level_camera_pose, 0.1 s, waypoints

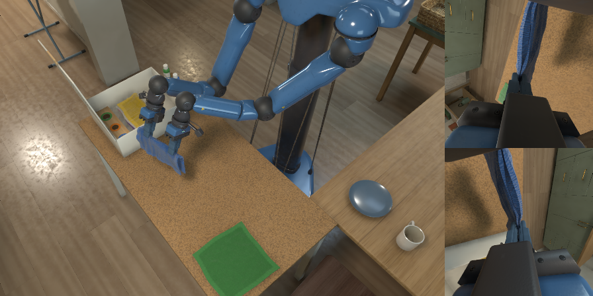R -333 1132 914, -30 88 -36, -56 -47 -68, 7. L -223 1132 823, -30 88 -36, 56 47 68, 7. Base. Camera 1408, -2 81 59, 100 2 0
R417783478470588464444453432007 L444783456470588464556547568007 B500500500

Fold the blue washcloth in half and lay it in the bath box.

R416783479470588464444453432005 L444783456470588463556547568004 B496457480
